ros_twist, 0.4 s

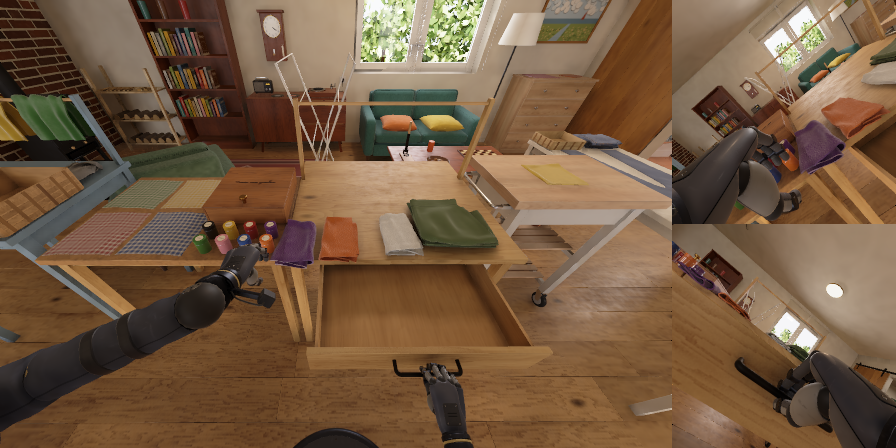R 326 -247 718, 74 -1 -67, 67 1 74, 0, tips 15 39 124, 22 54 127, 4 53 125, -13 56 122, -28 55 110. L 502 198 955, 42 -4 -91, -90 6 -43, 42, tips 15 -18 124, 21 -75 126, 4 -75 125, -13 -76 122, -28 -78 109. Base. Head 0 41. Camera 134 0 1437, 75 0 -66, 0 -100 0

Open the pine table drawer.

right_twist: {linear: {x: 0.000, y: 0.000, z: 0.000}, angular: {x: 0.00, y: 0.00, z: 0.00}}
right_gripper: {position: 0.014}
right_thumb: {thumb_x: -0.003, thumb_y: -0.026, thumb_z: 0.002}
right_index: {index_x: -0.001, index_y: 0.029, index_z: 0.001}
right_middle: {middle_x: 0.000, middle_y: 0.026, middle_z: 0.003}
right_ring: {ring_x: -0.002, ring_y: 0.024, ring_z: 0.000}
right_little: {little_x: 0.000, little_y: 0.024, little_z: -0.002}
left_twist: {linear: {x: 0.000, y: 0.000, z: 0.000}, angular: {x: 0.00, y: 0.00, z: 0.00}}
left_gripper: {position: 0.042}
left_thumb: {thumb_x: 0.000, thumb_y: 0.000, thumb_z: 0.000}
left_index: {index_x: 0.000, index_y: 0.000, index_z: 0.000}
left_middle: {middle_x: 0.000, middle_y: 0.000, middle_z: 0.000}
left_ring: {ring_x: 0.000, ring_y: 0.000, ring_z: 0.000}
left_little: {little_x: 0.000, little_y: 0.000, little_z: 0.000}
cmd_vel: {linear: {x: 0.000, y: 0.000}, angular: {z: 0.000}}
head: {pan: 0.00, tilt: 0.00}
